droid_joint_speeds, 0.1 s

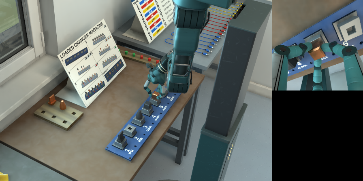R joints 65 4 83 40 -91 84, 275 -249 63, 0 2 -100, -87 -50 -1, 25, tips 0 -22 151, 16 9 150, -19 11 151. Torso joints 797. Base. Camera -282 1099 1264, 34 -69 -63, -88 -48 5

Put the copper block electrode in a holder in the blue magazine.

[0.00, 0.00, -0.02, 0.00, 0.02, -0.02, 0.93, 0.000, 0.012, -0.003, 0.000, 0.000, 0.000, 0.000, -0.010, -0.001, 0.000, 0.000, 0.000, 0.00]
